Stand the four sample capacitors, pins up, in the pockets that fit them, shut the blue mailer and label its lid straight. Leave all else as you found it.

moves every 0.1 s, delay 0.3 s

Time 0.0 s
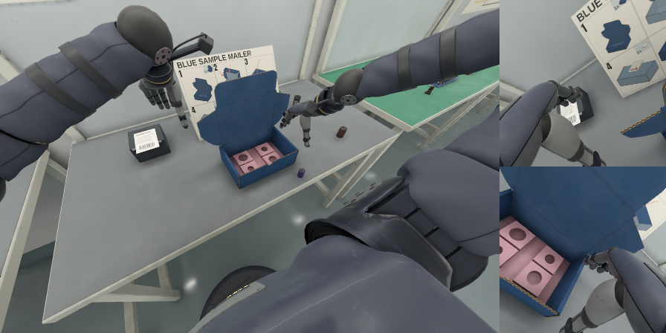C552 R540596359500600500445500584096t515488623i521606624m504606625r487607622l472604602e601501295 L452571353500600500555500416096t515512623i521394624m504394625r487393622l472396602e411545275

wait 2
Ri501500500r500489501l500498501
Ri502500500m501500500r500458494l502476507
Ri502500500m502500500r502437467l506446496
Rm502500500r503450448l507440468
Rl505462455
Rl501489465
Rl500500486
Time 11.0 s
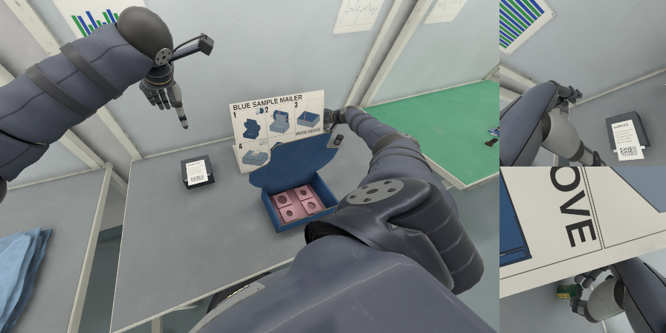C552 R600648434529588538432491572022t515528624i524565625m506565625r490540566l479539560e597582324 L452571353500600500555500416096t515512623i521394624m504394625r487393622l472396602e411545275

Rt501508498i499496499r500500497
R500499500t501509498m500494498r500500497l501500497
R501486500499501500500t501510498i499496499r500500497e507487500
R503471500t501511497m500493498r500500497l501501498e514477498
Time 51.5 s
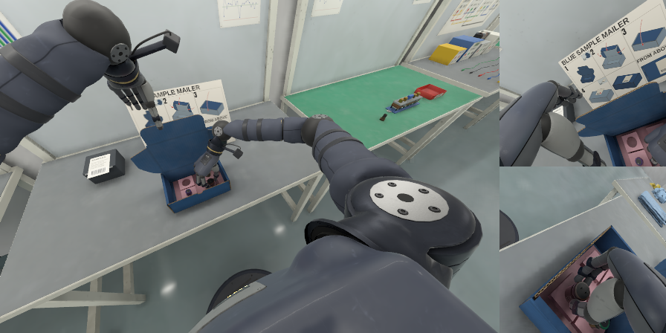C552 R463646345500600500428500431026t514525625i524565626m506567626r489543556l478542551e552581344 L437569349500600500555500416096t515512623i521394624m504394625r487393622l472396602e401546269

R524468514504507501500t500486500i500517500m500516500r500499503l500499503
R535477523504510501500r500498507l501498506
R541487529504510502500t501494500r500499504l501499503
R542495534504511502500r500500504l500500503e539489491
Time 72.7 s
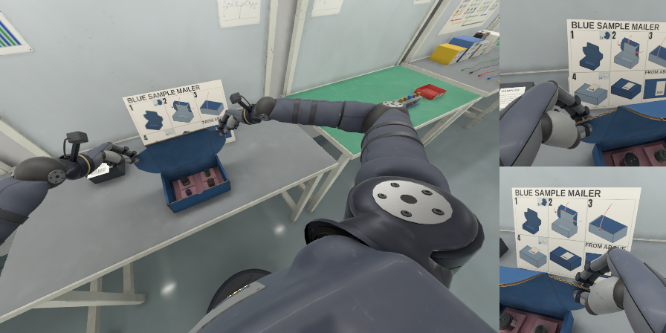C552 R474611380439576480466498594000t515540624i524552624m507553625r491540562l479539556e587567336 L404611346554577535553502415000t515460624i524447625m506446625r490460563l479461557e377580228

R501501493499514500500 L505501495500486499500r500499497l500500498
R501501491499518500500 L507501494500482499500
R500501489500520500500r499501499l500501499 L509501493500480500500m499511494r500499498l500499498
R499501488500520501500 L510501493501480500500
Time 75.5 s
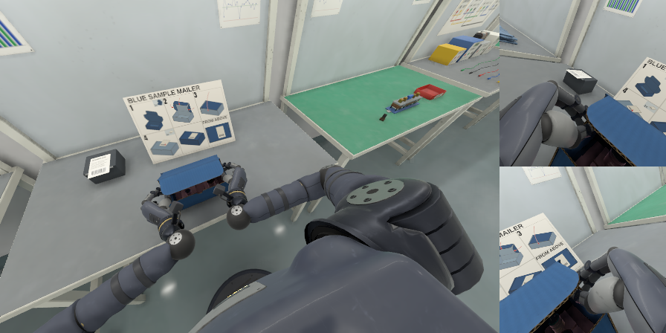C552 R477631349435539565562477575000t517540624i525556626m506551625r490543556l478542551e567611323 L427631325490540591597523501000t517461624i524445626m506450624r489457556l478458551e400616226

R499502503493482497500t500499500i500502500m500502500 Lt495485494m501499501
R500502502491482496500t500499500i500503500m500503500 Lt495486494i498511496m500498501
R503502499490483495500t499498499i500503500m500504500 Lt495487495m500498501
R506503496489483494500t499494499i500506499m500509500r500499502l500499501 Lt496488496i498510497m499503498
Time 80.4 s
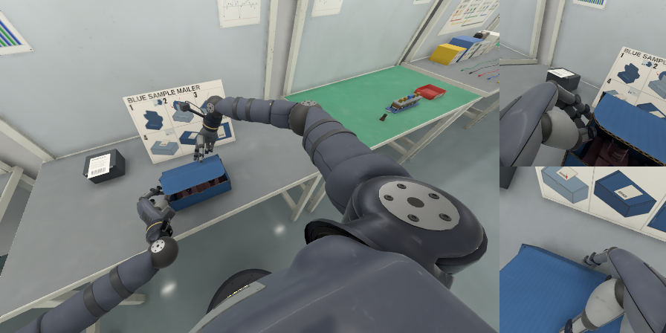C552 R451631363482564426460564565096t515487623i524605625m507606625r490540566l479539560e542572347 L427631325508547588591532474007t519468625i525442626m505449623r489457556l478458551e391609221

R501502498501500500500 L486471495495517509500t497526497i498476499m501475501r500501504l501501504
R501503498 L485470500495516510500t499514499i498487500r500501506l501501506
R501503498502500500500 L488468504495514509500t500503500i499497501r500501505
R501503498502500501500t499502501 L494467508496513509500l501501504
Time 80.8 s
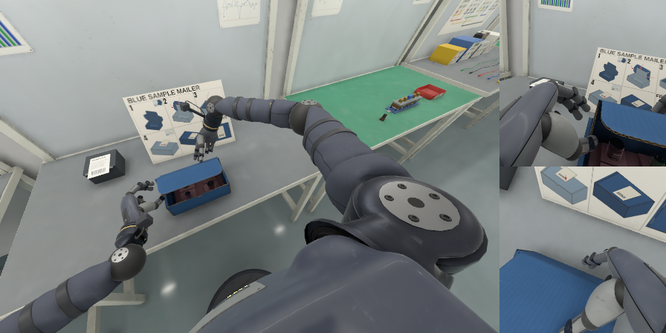C552 R451631363481564426460564566096t515487623i524605625m507606625r490540566l479539560e542572347 L424622320523555580577539450043t515484624i525423625m506428625r490459560l478460554e380595213

R501502498 L505471513495511509500e491469512
L515476516495509510500r500500501e495473525
Rt498503501 L527483517495507510500t500499500
L535489517494505510500
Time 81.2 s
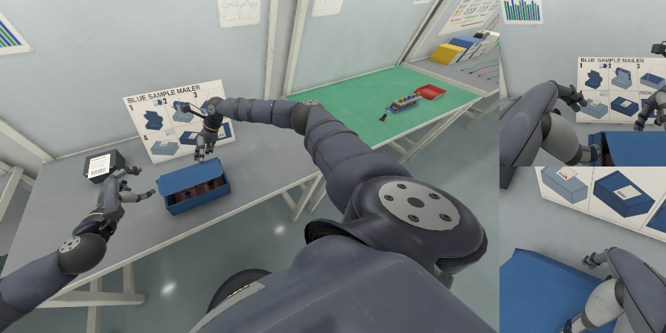C552 R451632362481566427460563567096t516486622i524605625m507606625r490540566l479539560e543572347 L421609322530564571560545434061t515492624i524415625m506416625r490460565l479461559e373579209

L541496514494502510500e510493550
Rt498504501 L544502511494500510500e516496554
Rt497504501 L544507507495498512500e522501555
L541509503496496514500
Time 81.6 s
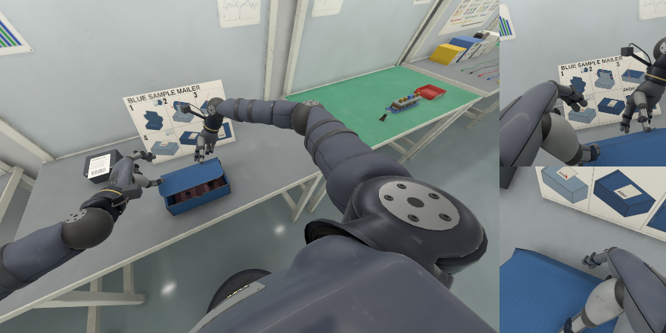C552 R451632362481566427460563567096t516486623i524605625m507606625r490540566l479539560e543572347 L433603329526574562546547425060t515491624i524416625m506416625r490460566l479461560e373571222

Rt497504501 L536511498497495516500
L530512495498495516500
Rt497505502 L518507496500497510500
L506503499500499504500
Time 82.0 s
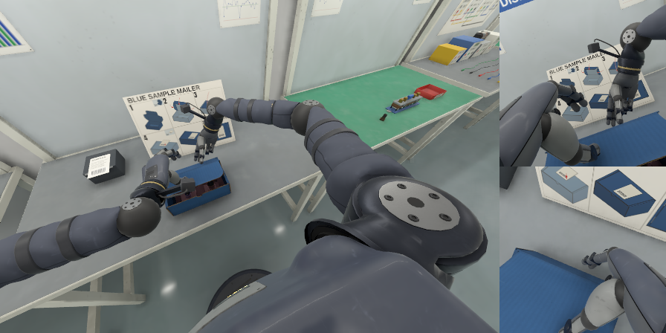C552 R451632362481565427460563567096t516487623i524605625m507606625r490540566l479539560e543572347 L450606331510581558540550423060t515491624i524416625m506416625r490460566l479461560e381571245

hold
Rt499502501 Lt501501501
Rt499501501 L499500499
L498503497e498498498
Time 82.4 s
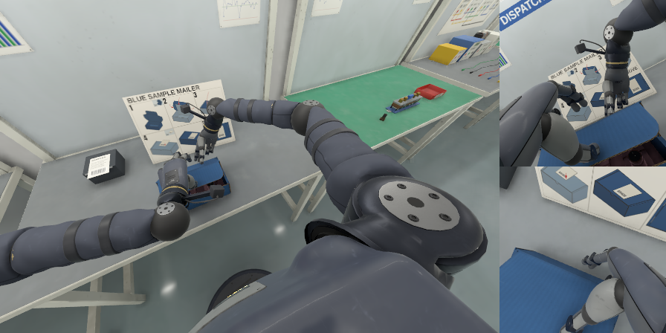C552 R451632362481566427460563567096t514490623i524605625m507606625r490540566l479539560e543572347 L456609329497582557536554424060t515490624i524416626m506416625r490460566l479461560e390574256

Rt500501500 L497508496501501500500
L498513496504501502500t499501500
Rt501500500 L500516498507500503500
L501518501508500504500
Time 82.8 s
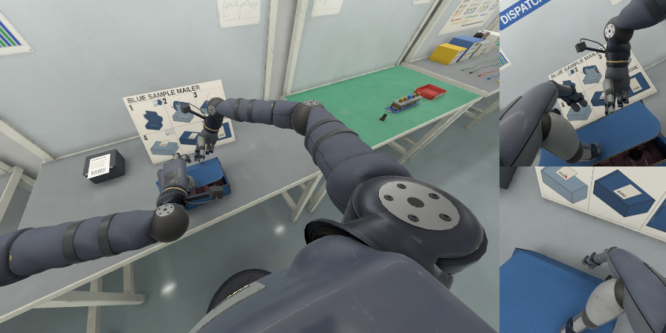C552 R451632362481566427460563567096t514489623i524605625m507606625r490540566l479539560e543572346 L455609329497582558536555424060t516490625i524416626m506416625r490460566l479461560e389574255

Rt501498500 L501518503508499504500e507514502
L500516506509499505500t499501499e508512504
L499513508511500505500
L498511509511500505500t500501499
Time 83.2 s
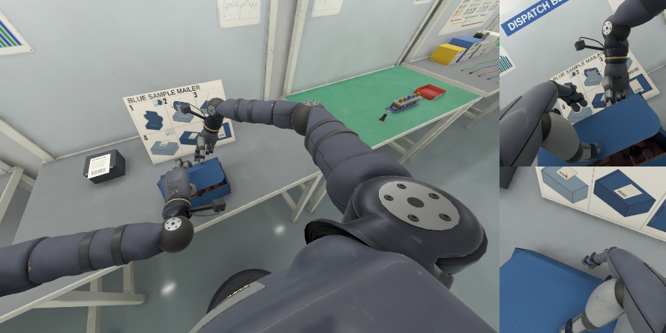C552 R451632362481566427460562567096t515489623i524605625m507606625r490540566l479539560e543572347 L455616329494576565533563430059t515490625i524416626m506416625r490460566l479461560e390579254

L497510509511500505500
L496509510510500505500
L495507510509500504500t501501501
Rt500499500 L495506510508500504500e506504504
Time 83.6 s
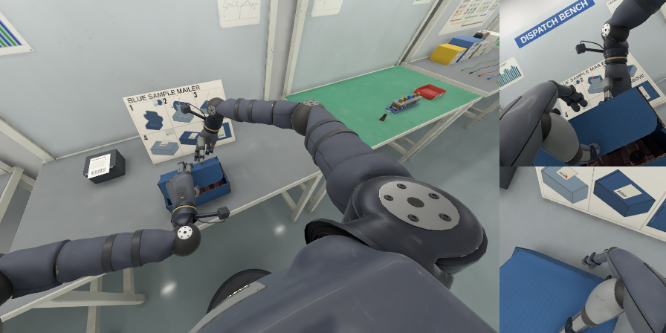C552 R451632362481566427459562567096t515488623i524605625m507606625r490540566l479539560e543572347 L454620332489565575529575440060t514491624i524416626m506416625r490460566l479461560e393584255

L496504509507500503500
L497502507505500502500t501499500
hold
Lt501498500
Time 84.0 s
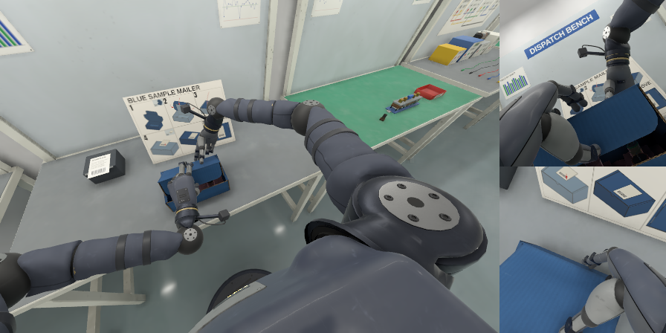C552 R451632362481566427459562567096t515488623i524605625m507606625r490540566l479539560e543572347 L452622336485554583524583450062t515492624i524416626m506416625r490460566l479461560e396587256

Lt501497500
R500501499501500500500t499499500 L500501501
R501502497505500502500 L500505500
R503503495509500504500 L500509499t501497500
R504504493512499504500 L501511499
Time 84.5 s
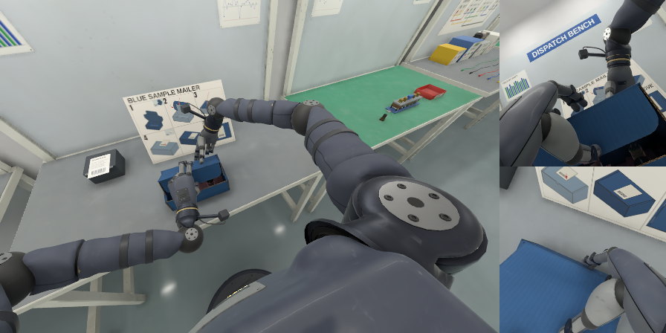C552 R451632362481566427459562567096t516488623i524605625m507606625r490540566l479539560e543572347 L452623337485552584523585452062t515493624i524416626m506416625r490460566l479461560e396588256

R503505492514498504500 L502510498t500496500
R502506493516499504500 L502506496499500500500t500495501
R502508493516500504500t497500500 L501501493498501499500e497497499
R501508494516500504500 L502494489498502499500e493492498
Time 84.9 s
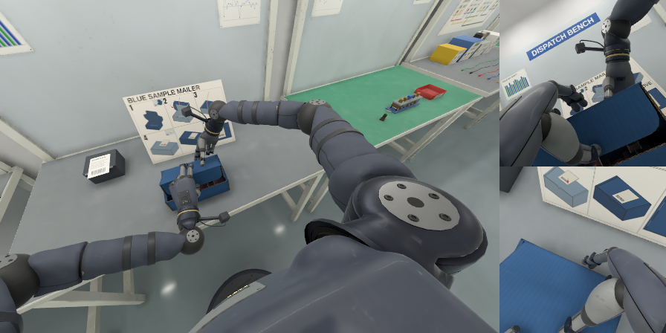C552 R452633361479572434457553573096t516488623i524605625m507606625r490540566l479539560e548572347 L452626336485552584523585452062t515493624i524416626m506416625r490460566l479461560e397590256

R501508494516500503500 L504488485497502498500t500493500
R501508495516500503500t497501500 L506482481495502497500t500496500
R501507495514501503500 L509477477494501497500t500501499
R501506496512501503500 L509474478493501497500t500503499e492486499
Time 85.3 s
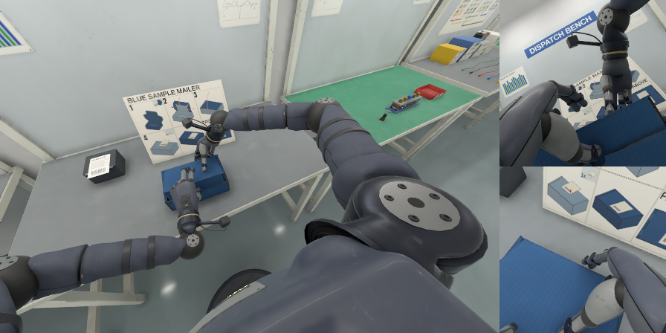C552 R452635360475584452454534582096t516487623i524605625m507606625r490540566l479539560e554571346 L453627333486554583523583450061t515491625i524416626m506416625r490460566l479461560e396589255

R501505497509500503500 L509472481494500497500
R501504498506500502500 L507476485495500498500t500502500
R500503498504500502500 L505482489495500498500
R500502499t500501500 L502490495
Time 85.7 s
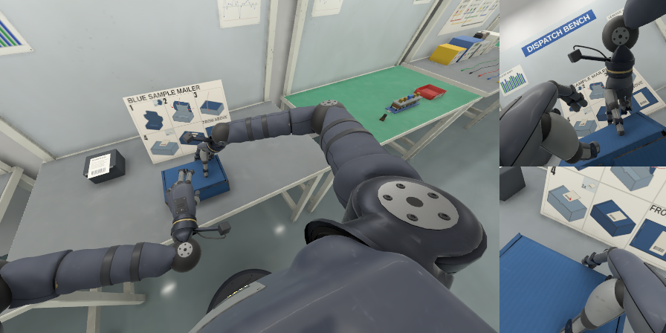C552 R453638359472591469454515587096t514488623i524605625m507606625r490540566l479539560e556572346 L456618324490561578525578442058t515489624i524416626m506416625r490460566l479461560e392585253

hold
R500502500501500500500t501500500 L500500500
hold
hold
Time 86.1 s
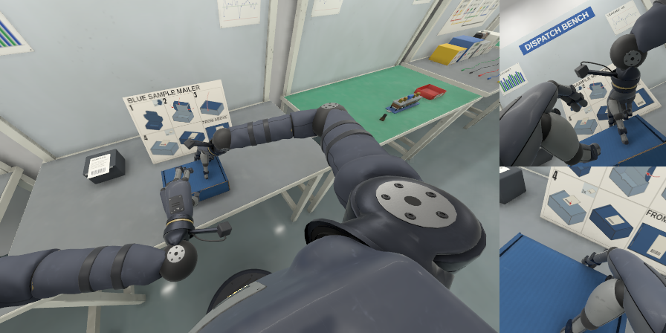C552 R452639358470592475453509588096t514488623i524605625m507606625r490540566l479539560e558574345 L458611319492566574528573438060t515491624i524416626m506416625r490460566l479461560e391582253

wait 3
Rt501501500
hold
hold
Rt502502500
hold
Rt502503501
Rt501505502
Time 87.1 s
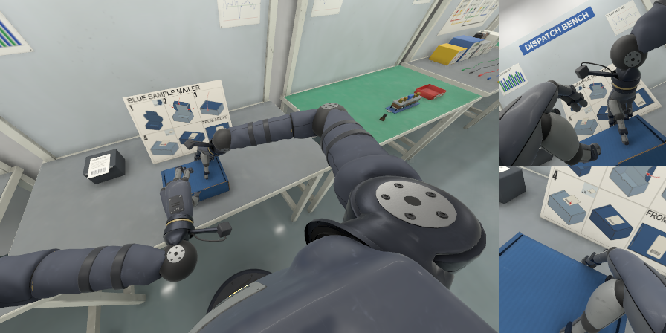C552 R452639358470592475453509588096t514487622i524605625m507606625r490540566l479539560e557574345 L458611319492566574528573438060t515491624i524416626m506416625r490460566l479461560e391582253

Rt501504501
hold
R500501500
Rt500504501
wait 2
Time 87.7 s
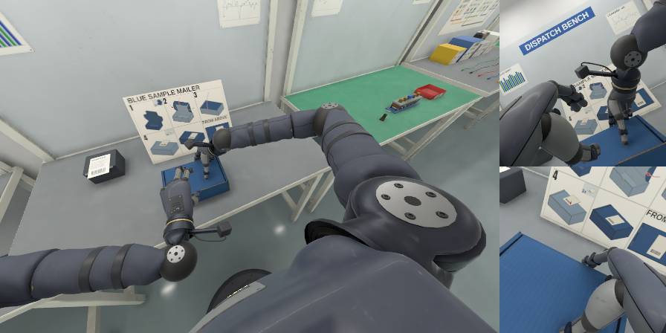C552 R453639358470592475453509588096t516489622i524605625m507606625r490540566l479539560e557574345 L458611319492566574527573438060t515491624i524416626m506416625r490460566l479461560e391582253

hold
hold
hold
Rt499503501
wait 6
Rt498503500
hold
hold
hold
Rt498503501
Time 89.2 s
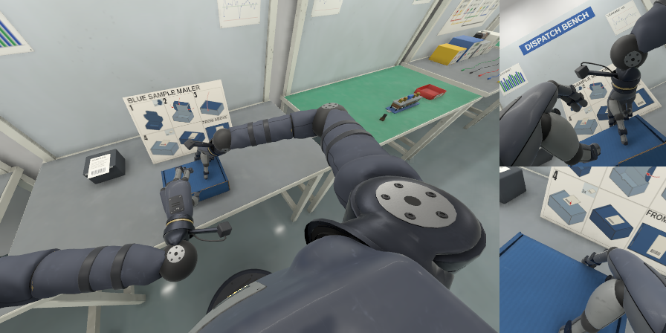C552 R453639358470592475453509588096t516489623i524605625m507606625r490540566l479539560e557574345 L458611319492566574528573438060t515491624i524416626m506416625r490460566l479461560e391582253

Rt498504501
hold
Rt498504501
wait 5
Rt498503500
hold
hold
hold
Rt498503501
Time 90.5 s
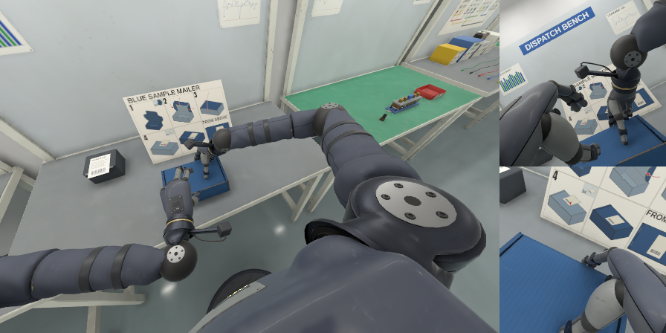C552 R452639358470592475453509588096t515489623i524605625m507606625r490540566l479539560e557574345 L458611319492566574528573438060t515491624i524416626m506416625r490460566l479461560e391582253

Rt498504501i500501500
Rt498504501
hold
hold
R498487506t498503500e499490502 L485503503t500494500i500505500m500505500e491492492
